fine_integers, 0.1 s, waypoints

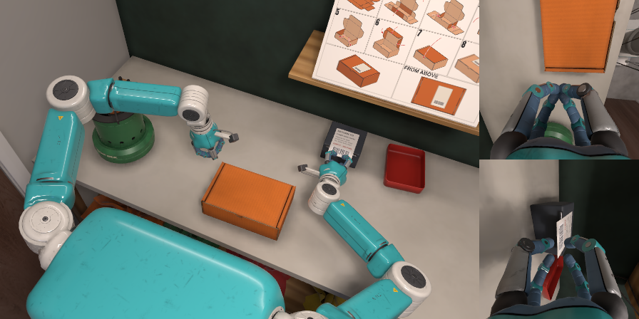R 652 -221 949, 94 0 -35, 24 -72 65, 26, tips 0 -20 123, 20 0 123, 0 20 123, -20 0 123. L 463 112 1036, 13 -13 -98, -71 -71 0, 3, tips 0 9 122, 7 0 122, 0 -8 122, -7 0 122. Base. Camera -163 -227 1945, 56 23 -80, 39 -92 1
65243,-22113,94862,21083,8531,14681,2617,0,-1970,12310,1978,0,12342,0,1987,12324,-2004,0,12348,46319,11188,103605,28292,-11680,2583,282,0,856,12211,698,0,12190,0,-766,12225,-710,0,12200,0,0,0

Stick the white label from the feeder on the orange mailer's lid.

68735,-22147,93662,21069,8526,14702,2640,0,-2035,12310,1989,0,12339,0,1997,12321,-2015,0,12344,46262,11226,103594,28290,-11679,2579,0,0,693,12189,343,0,12065,0,-426,12106,-352,0,12073,5,0,0
